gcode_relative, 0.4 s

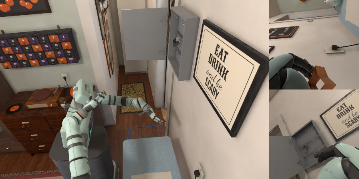R 271 -100 1402, 25 97 1, 88 -23 42, 81, tips 13 -10 103, 18 89 104, 3 90 105. L 657 -63 1094, 80 -19 -56, -6 91 -40, 34, tips 13 -18 104, 18 -63 105, 4 -64 105. Camera 489 -835 1972, 0 80 -60, 100 -5 -7

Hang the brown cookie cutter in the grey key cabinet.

T1 G91 G1 X0.2 Y0.3 Z0.0
T2 G91 G1 X20.8 Y46.9 Z76.0 A-6.9 B-12.8 C8.8 S18.8
